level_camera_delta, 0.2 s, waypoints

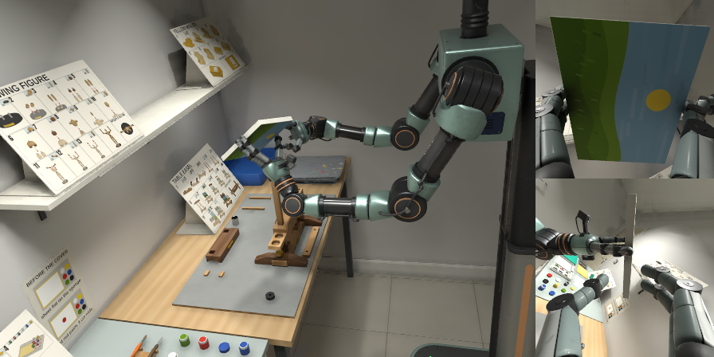R -28 504 1380, -56 -20 -80, -36 -82 46, 44, tips 0 -31 146, 12 30 147, -12 30 147. L -94 452 1263, -36 -76 54, 61 24 75, 126, tips 0 83 141, 12 -81 142, -12 -81 142. Base. Camera 992, -6 42 90, 99 15 0

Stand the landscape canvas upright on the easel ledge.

R473498486492506496501t500500500i500500500m500500500 L500500500500500500500t500477508i500520507m500517506 B500500500
